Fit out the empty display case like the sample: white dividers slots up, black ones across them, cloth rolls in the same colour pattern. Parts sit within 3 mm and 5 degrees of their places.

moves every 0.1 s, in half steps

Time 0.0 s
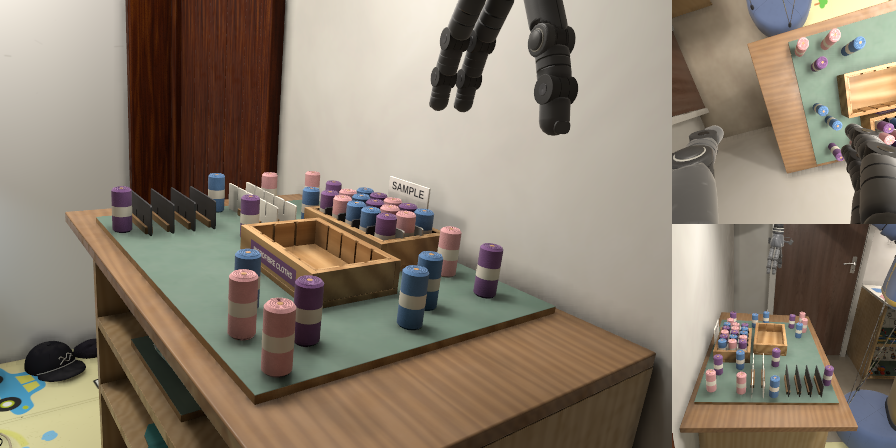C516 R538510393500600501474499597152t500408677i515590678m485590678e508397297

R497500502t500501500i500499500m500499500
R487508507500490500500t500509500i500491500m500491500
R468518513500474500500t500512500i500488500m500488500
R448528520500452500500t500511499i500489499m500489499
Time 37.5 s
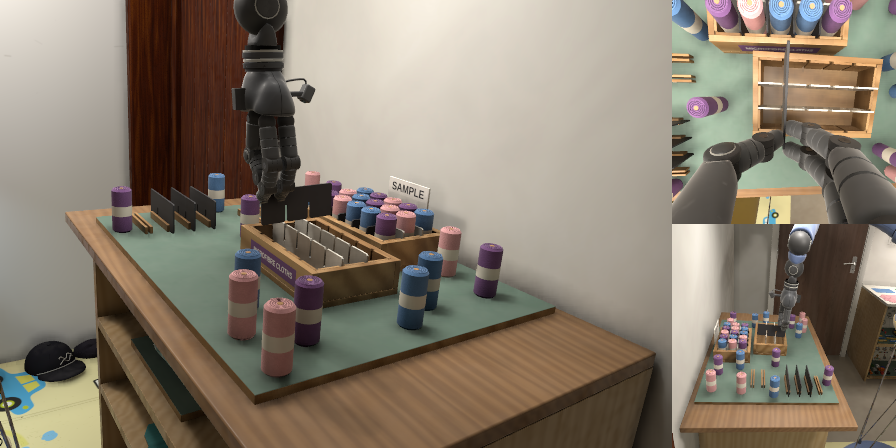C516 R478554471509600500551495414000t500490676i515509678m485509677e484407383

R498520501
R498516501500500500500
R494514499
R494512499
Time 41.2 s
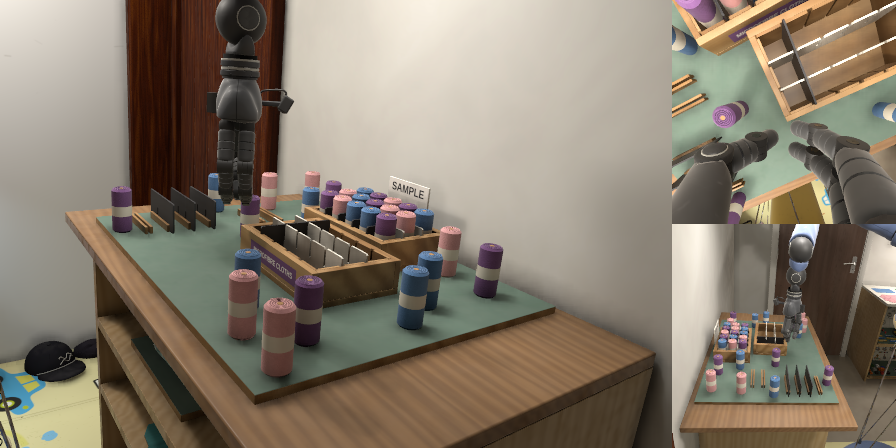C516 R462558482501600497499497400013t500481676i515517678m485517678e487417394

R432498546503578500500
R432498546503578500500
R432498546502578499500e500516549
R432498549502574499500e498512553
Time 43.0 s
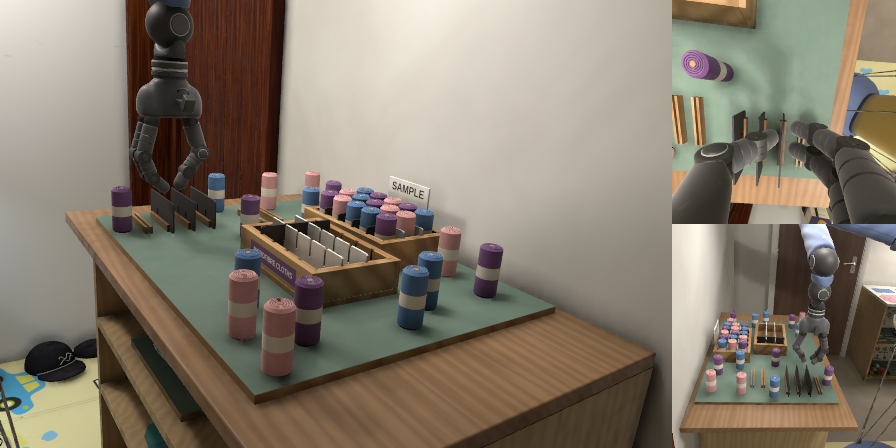C516 R430562505500600499417500444013t500481676i515517678m485517678e486430426

R500532503
R497532500
R496528501
R497524502
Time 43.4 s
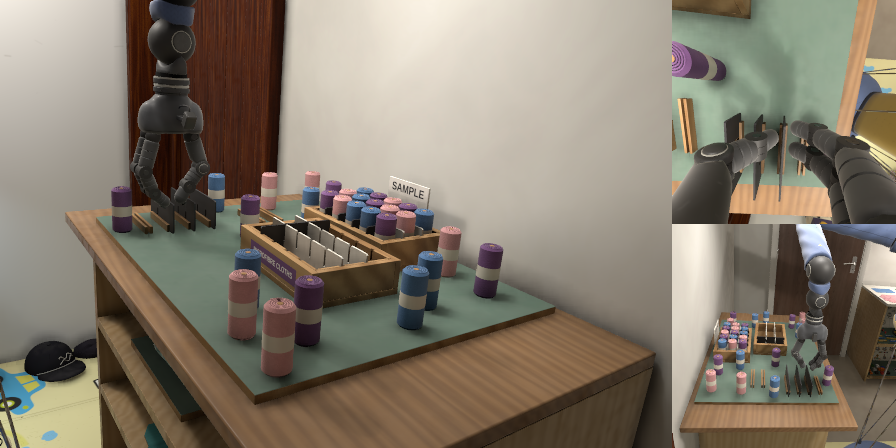C516 R430568505499600500417499444013t500481676i515517678m485517678e487435427

R498516501
R498510501
hold
hold
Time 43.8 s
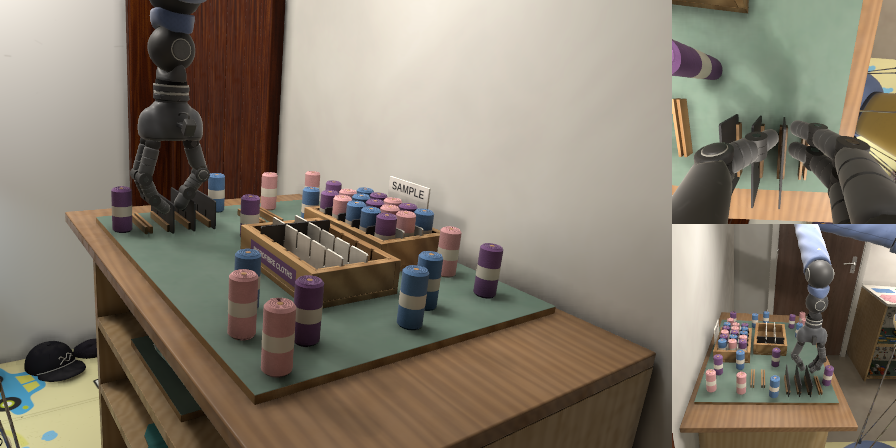C516 R430571505499600500417499444013t500481676i515517678m485517678e487437427

hold
Rt500504500i500495500m500496500
hold
Rt500504500i500495500
Rt500504500i500494499m500496500
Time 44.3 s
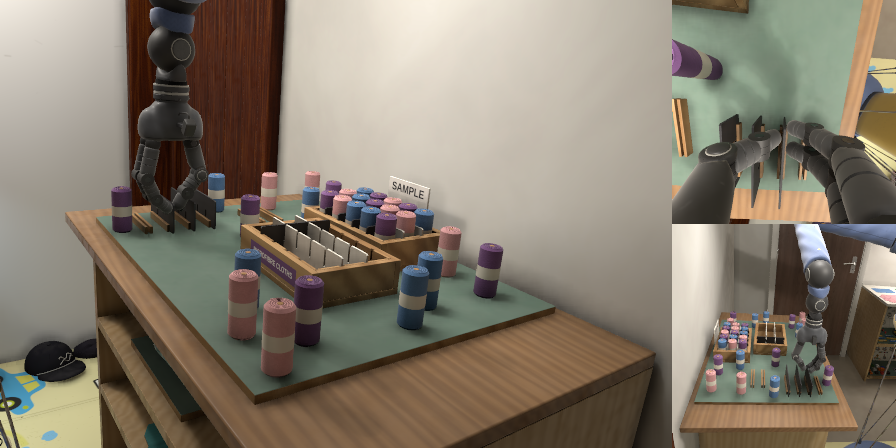C516 R430571505499600500417499444005t500485676i515512678m485513678e487437427

Rt500504501i500495500m500496501
Rt500504500i500495500m500496500
Rt500499500i500501500m500495500
Rt500505497i500496498m500497498
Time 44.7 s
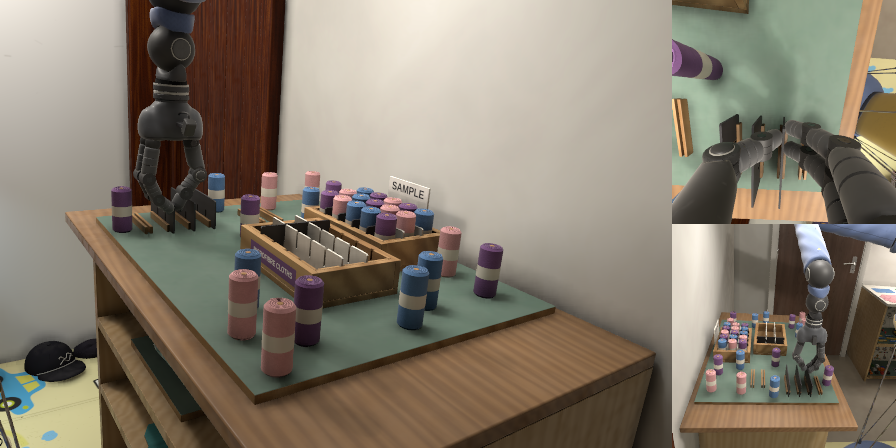C516 R430570505499600500417499444001t500486677i515510678m485510678e487437427

Rt500513494i500491495m500492496
Rt500520490i500485493m500488494
R498492501500498497500t500520490i500485493m500486494
R496474501t500519491
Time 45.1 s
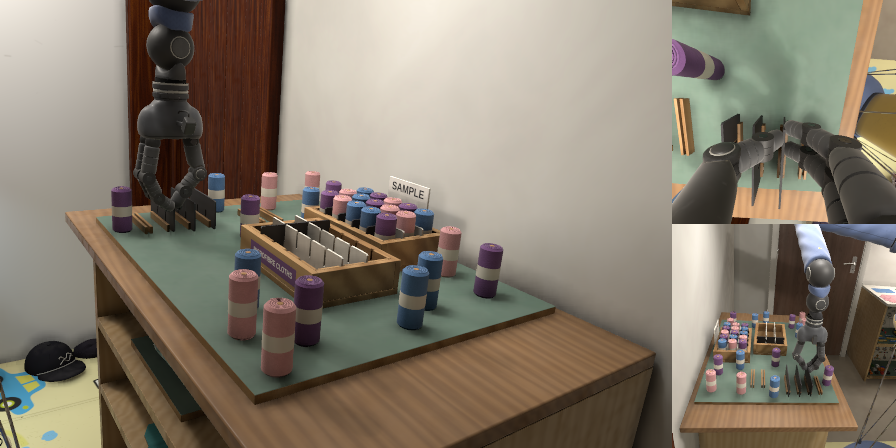C516 R430569505500600500417500444000t500489676i515509677m485509677e487437427

R503456498500492500500i500485493e494450485
R520440493500480500500e498438462
R543440484500466503500t500518491e500440441
R567452474500456503500
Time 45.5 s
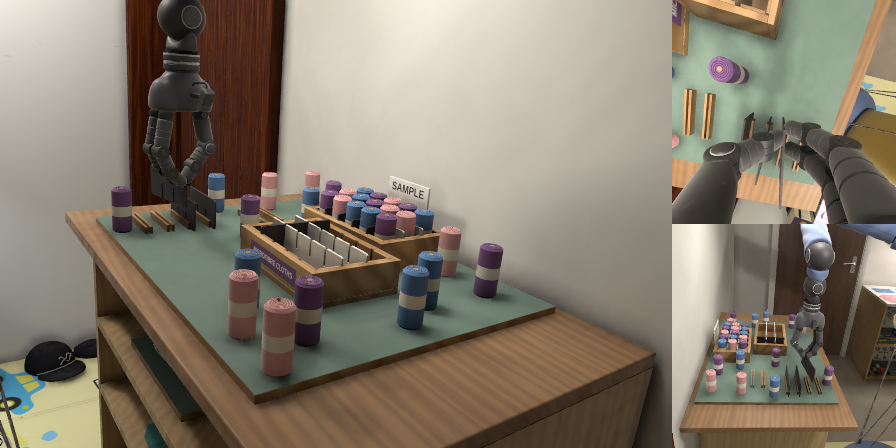C516 R437556502500600500430500429000t500490676i515509677m485509678e487425420

R584468470500448503500
R592480467498440504500
R590490468498436504500
R590490468498434504500e497468441
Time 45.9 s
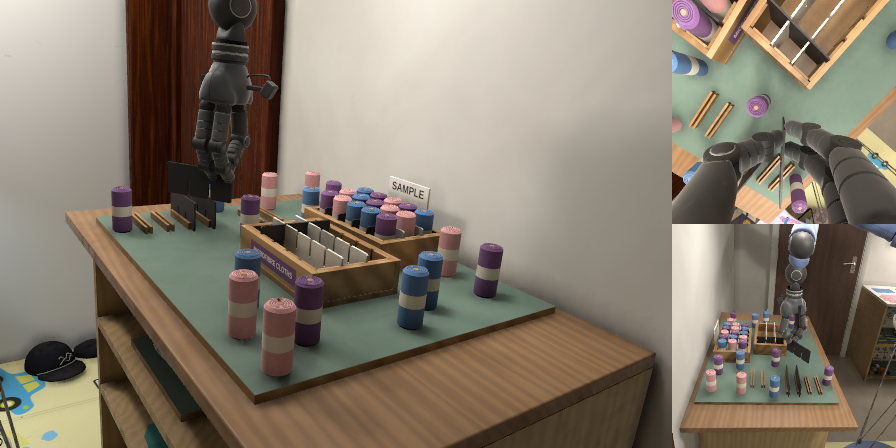C516 R458552494497600499470498405000t500490676i515509677m485509678e487419404

R590492468498434504500e494466453
R592492467498432504500e492466461
R593490466497432502500e491468470
R593490466498438501500e489470478
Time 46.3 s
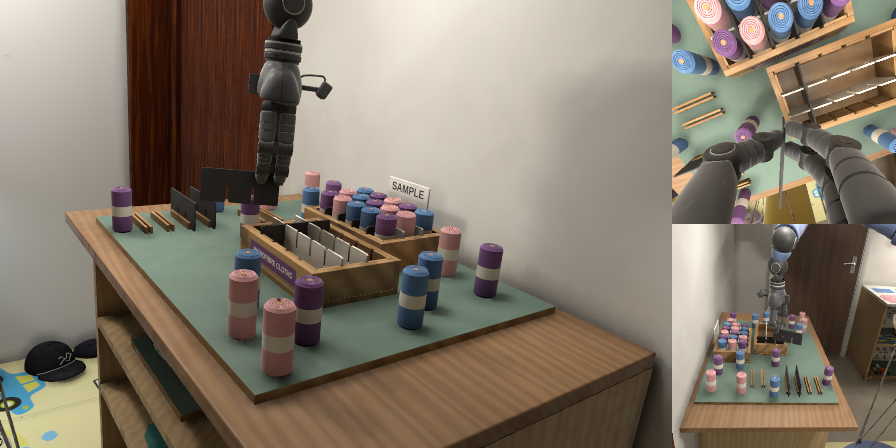C516 R479550486495600495520496402000t500490676i515509677m485509678e486412396

R592492467498444501500e490470485
R590494468497450500500
R581496472497462500500
R570502475499478498500
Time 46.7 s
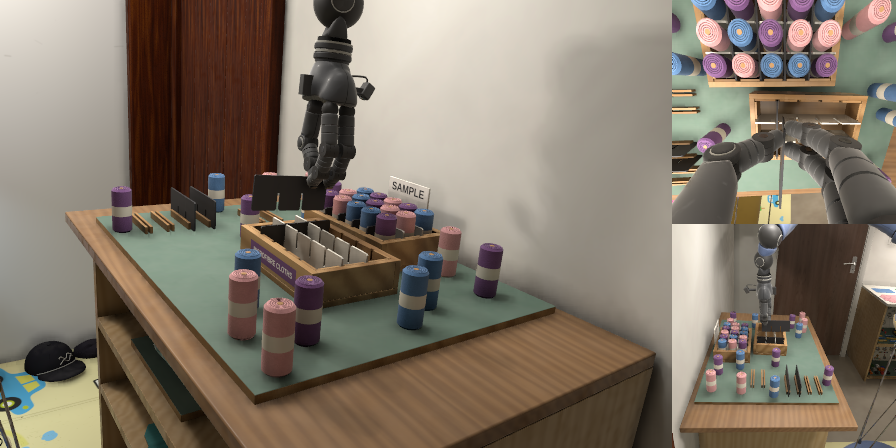C516 R499549479496600492551495414000t500490676i515509677m485509678e484407393

R555508481499488498500
R532516487
R512516496
R503510500
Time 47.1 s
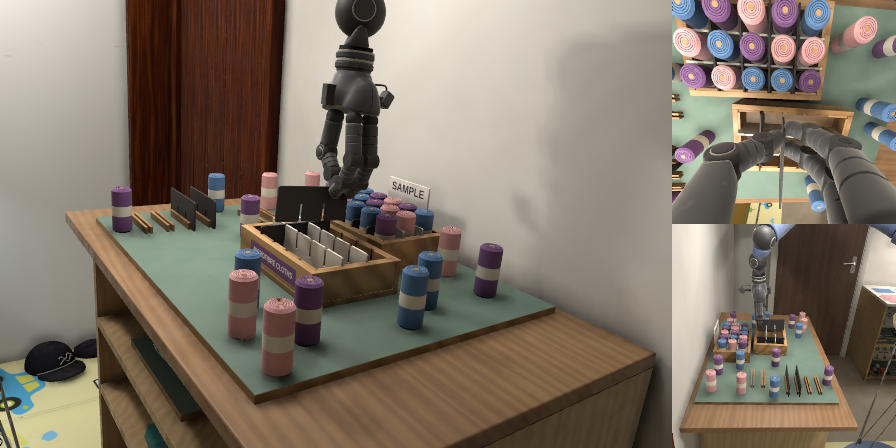C516 R506551476497600492554495416000t500490676i515509677m485509678e485409392

hold
hold
hold
hold
R496504498501502502500
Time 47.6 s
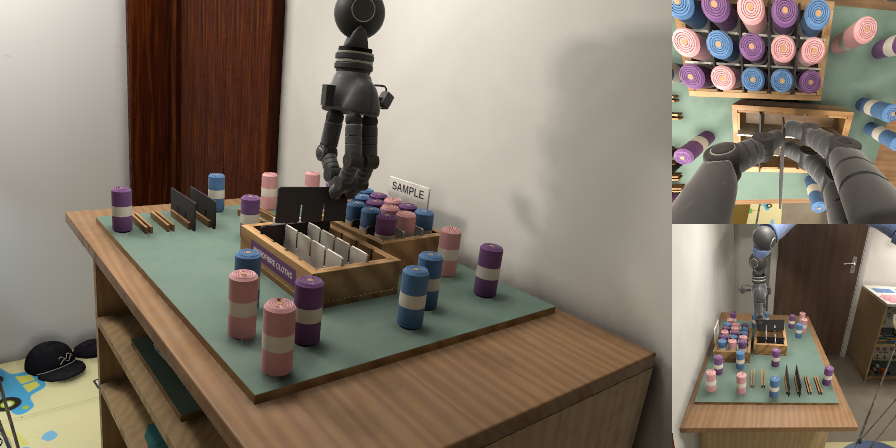C516 R506552476497600492554494416000t500490676i515509677m485509678e485409392

R495508496501504502500
R495510496
R496506498500502500500
hold
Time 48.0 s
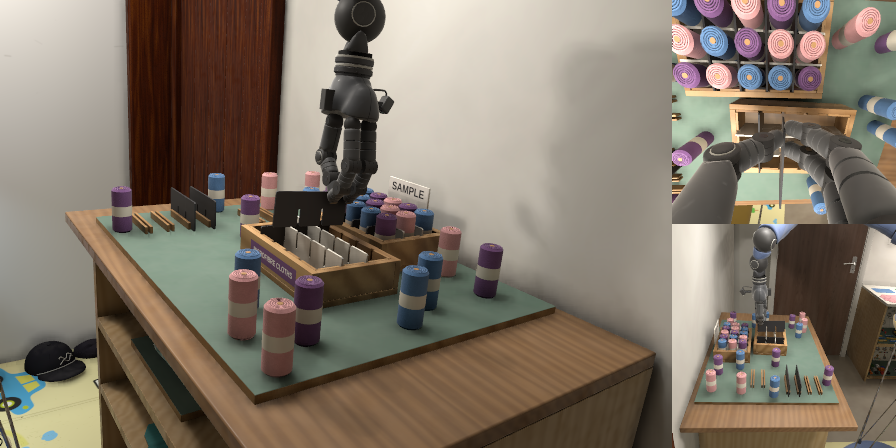C516 R506553475496600492552496415000t500490676i515509677m485509678e486411391

hold
hold
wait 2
R498510501
R500518503501500502500
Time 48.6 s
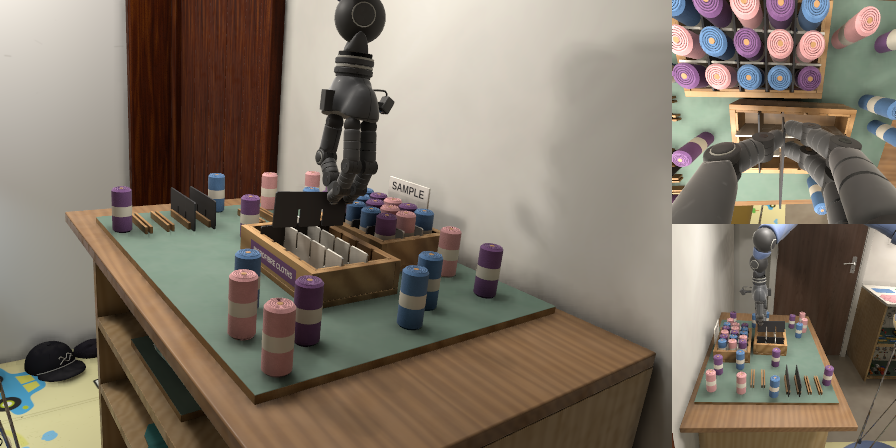C516 R506554475496600493552496415000t500490676i515509677m485509678e486411391

R500520503
R498518501e509524491
R498514501e509530489
R502512503500500497500e507526490
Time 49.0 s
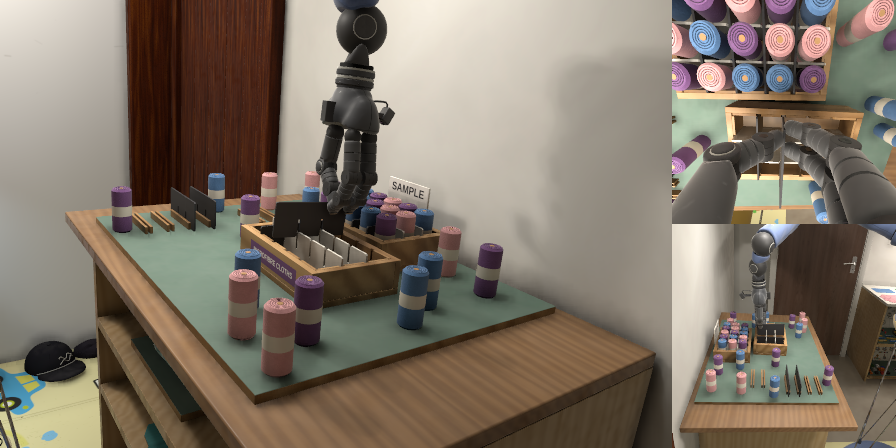C516 R506558476495600493552497415000t500490676i515509677m485509678e487416390

R500510503m500485493e505518494
R496512501502500496500e503508493
R494516499504500495500e502508489
R493520497504500492500
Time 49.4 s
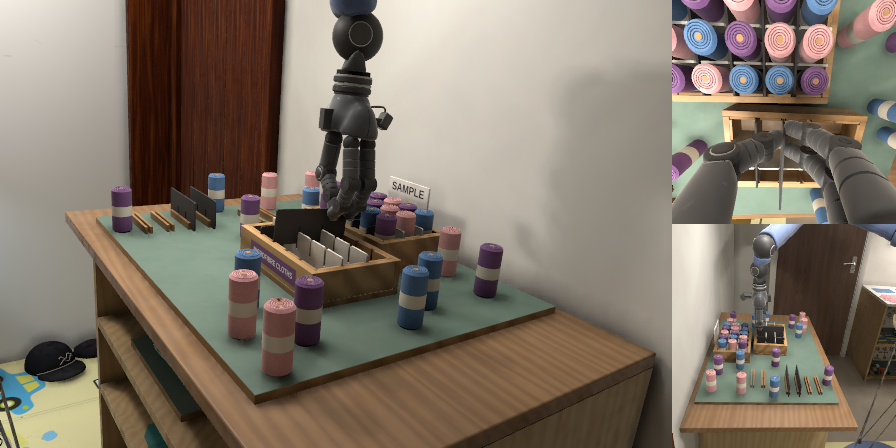C516 R506561476498600495552496415000t500490676i515509677m485509677e488419388

R494524499
R496524501502500496500
R496522501
R496518501
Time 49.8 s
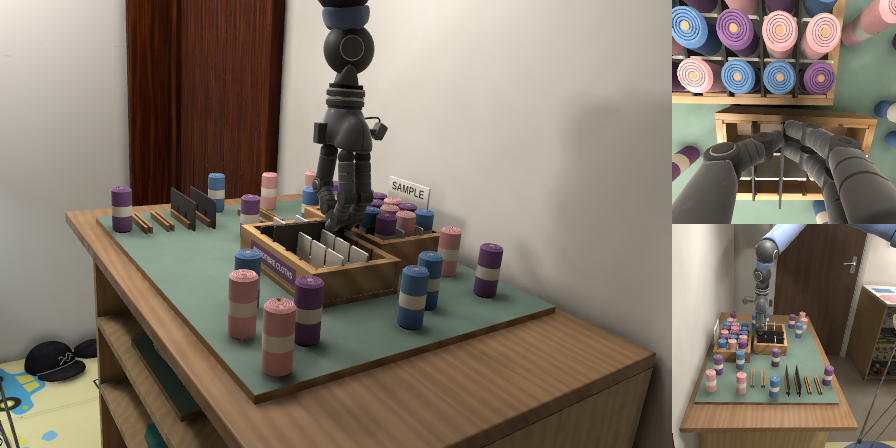C516 R506566475501600496552496415000t500490676i515509677m485509677e489422387

hold
hold
R498502501
Rt500509496i500492497m500492497
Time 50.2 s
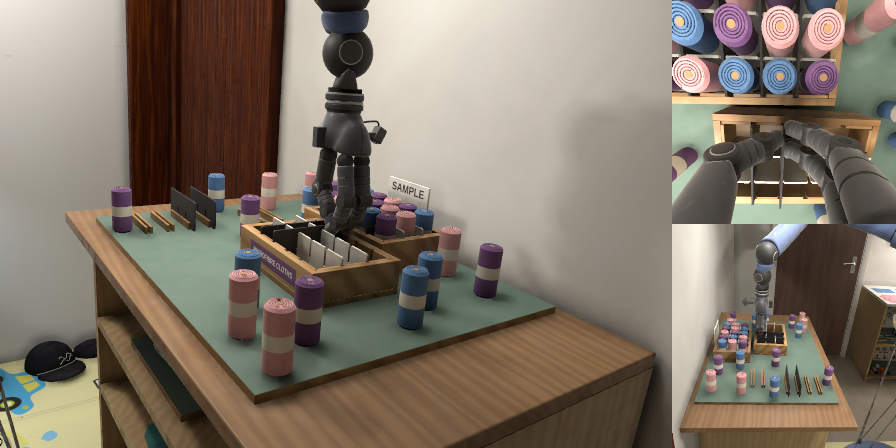C516 R505567475502600496552496415000t500490676i515509677m485509677e489423387

Rt500501500i500500501m500499500
Rt500499500i500502500m500501500
Rt500498500i500503500m500503500
Rt500497499i500504499m500504499
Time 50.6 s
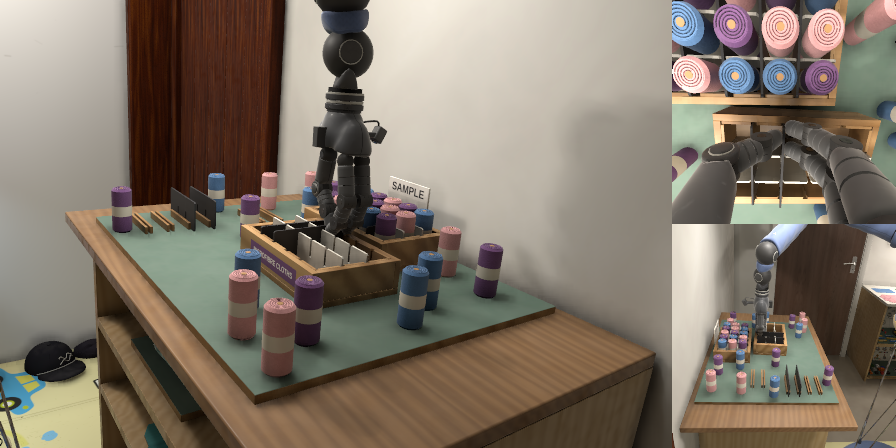C516 R505567475502600496552496415001t500487676i515510677m485511678e489423387

Rt500495500i500507501m500506500
Rt500495500i500508501
Ri500508501
Ri500507501
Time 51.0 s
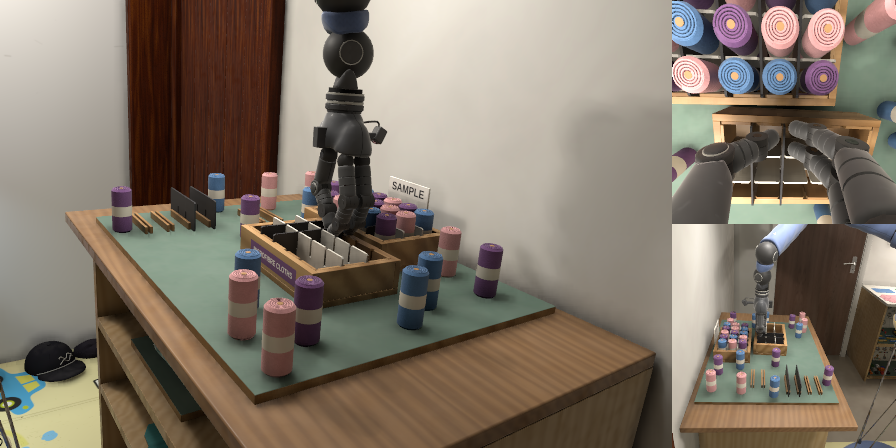C516 R506567475501600496552496415012t500482676i515516677m485517678e489423387

Ri500505501m500501500
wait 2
Ri500502501
Ri500502502
hold
Ri500501502
hold
R497492502
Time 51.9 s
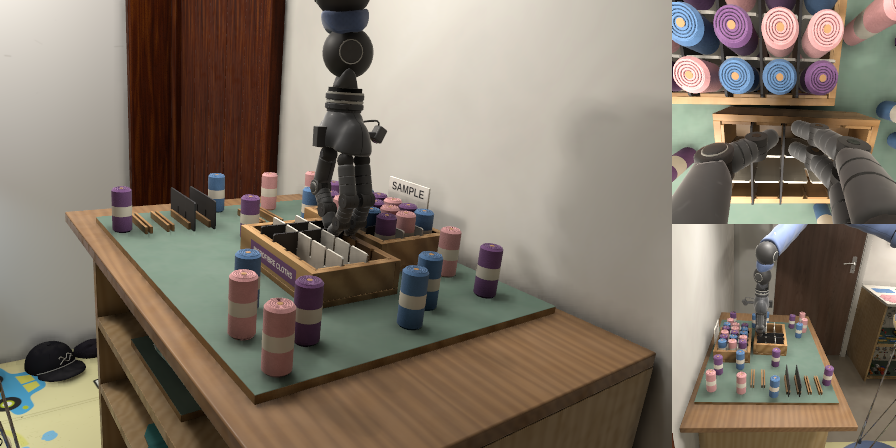C516 R506566475502600496552496415014t500481676i515519679m485517678e489423387

R497472502500502500500i500501501
R481456508500512500500i500499499
R453450524501528502500i500498499
R429460538500544500500i500498499
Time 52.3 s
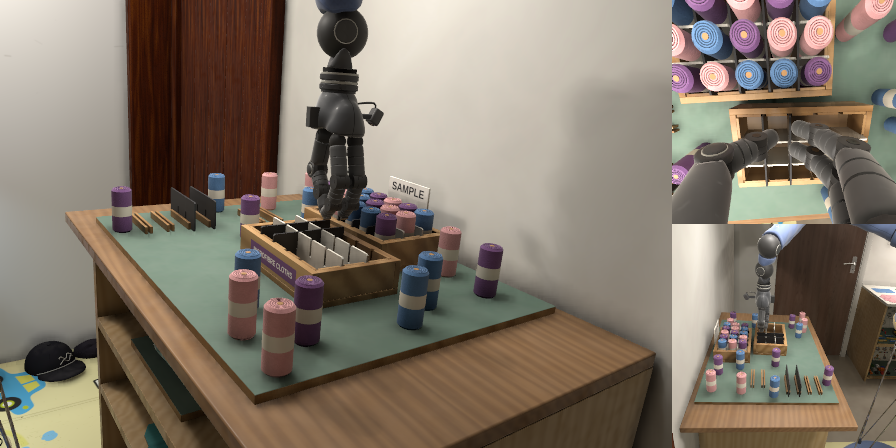C516 R501558478501600497542497409014t500481676i515519679m485518678e488419386

R415480546500556500500
R408494550500564500500e505512531
R409500548500570500500e506518533
R410502547502572499500e505524535
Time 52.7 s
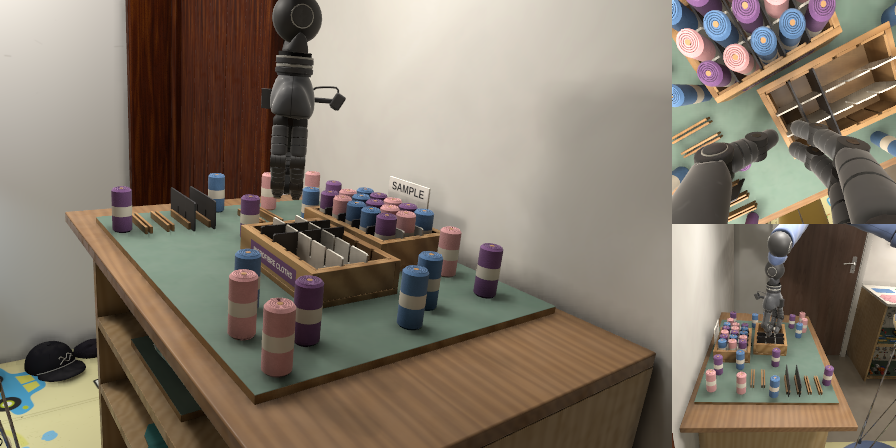C516 R481555488500600497495497400014t500481676i515518678m485518678e489422393

R412502545502572499500e504520537
R410502547503572500500
R407502549502570499500
R409504548500568500500
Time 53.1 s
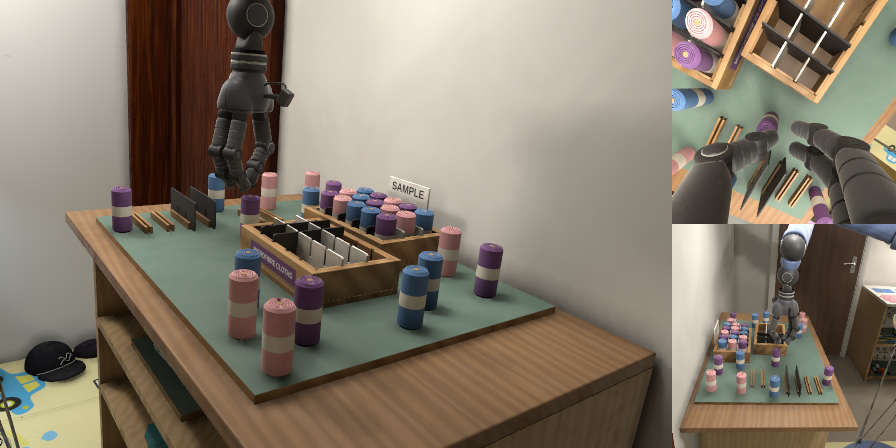C516 R462555498500600499444499417014t500481676i515518678m485518678e490427404

R409506548500558500500
R415508546502546499500
R423512540500530500500e493512559
R437516532500516500500
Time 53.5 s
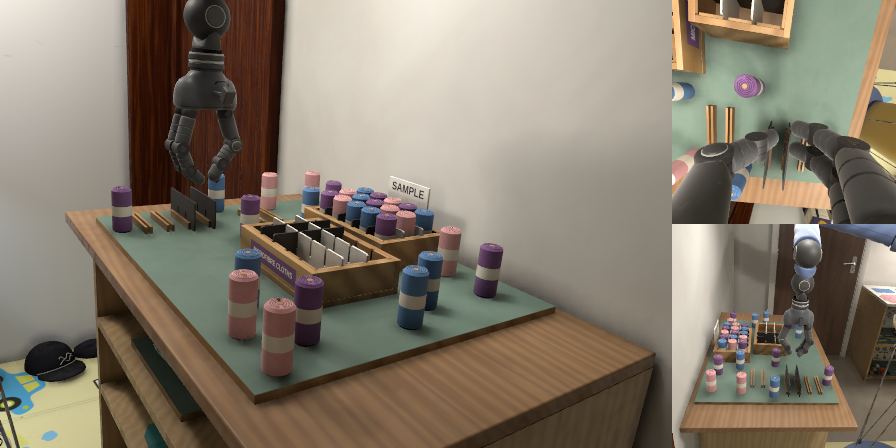C516 R443557508500600500419500442014t500481676i515518678m485518678e488432419

R464522518
R486524508
hold
R498504501
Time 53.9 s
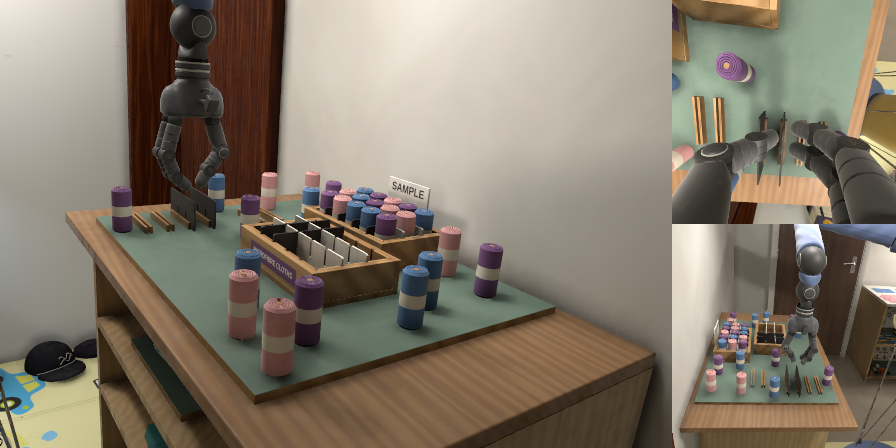C516 R438561511500600500417500444014t500481676i515518678m485518678e488435424

hold
hold
hold
hold
R497514500
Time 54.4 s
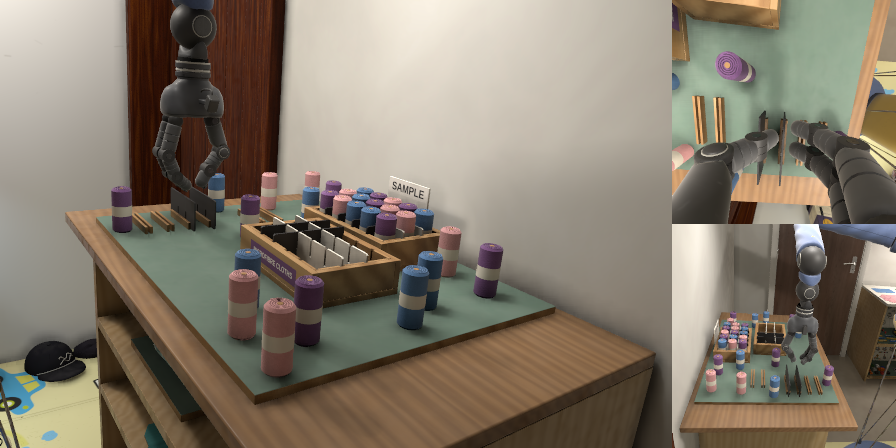C516 R438561511500600500417500444014t500481676i515518678m485518678e488435424

R497528500
R497532502
R497532502
R496528501
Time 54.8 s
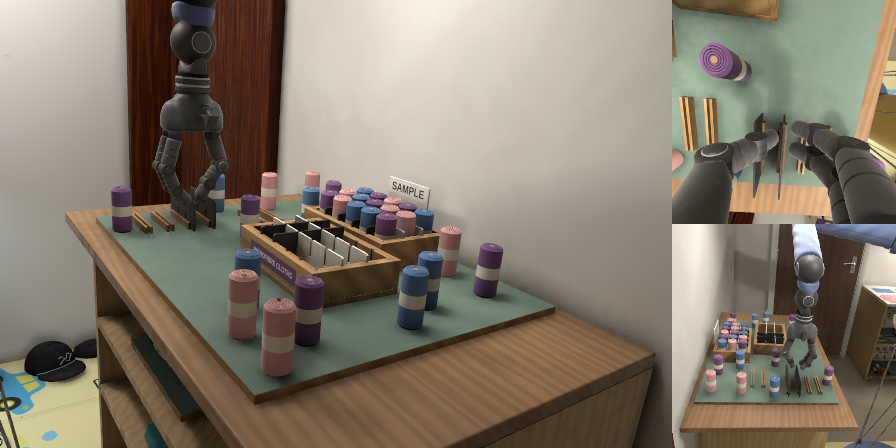C516 R438568511500600500417500444014t500481676i515518678m485518678e488440425

R497522500
R500516500
R498510501
hold
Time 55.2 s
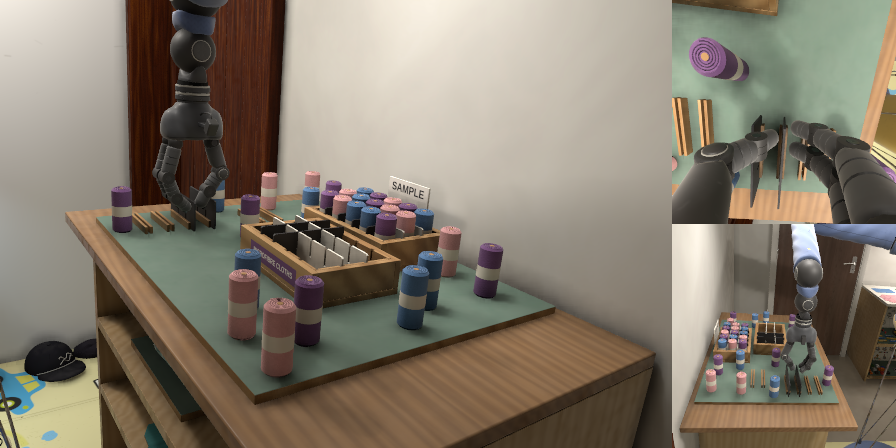C516 R438571511500600500417500444014t500481676i515518678m485518678e489443426

hold
R498502501
hold
Rt500503500i500495499m500496500
Rt500504500i500494499m500495500
Rt500504500i500495500m500495500
Rt500504500i500496500m500495500
